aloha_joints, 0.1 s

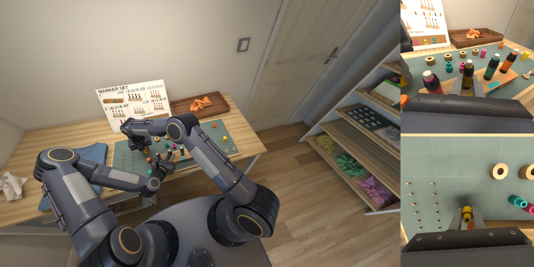R joints -33 82 10 47 -29 66 46, 523 180 61, 1 0 -100, 10 -99 0, 23. L joints 26 72 28 135 -14 -70 -58, 444 39 80, 81 -44 -39, -48 -88 0, 21. Torso joints 551. Base. Camera 45 -19 758, 59 -17 -79, -28 -96 0
[0.457, 1.250, 0.484, 2.352, -0.237, -1.223, -1.007, 0.19, -0.580, 1.429, 0.182, 0.826, -0.514, 1.150, 0.795, 0.21, 0.551, 0.000, 0.000, 0.000]

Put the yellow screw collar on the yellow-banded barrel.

[0.458, 1.253, 0.482, 2.350, -0.240, -1.224, -1.007, 0.15, -0.550, 1.356, 0.246, 0.915, -0.578, 1.148, 0.538, 0.17, 0.552, 0.000, 0.000, 0.000]
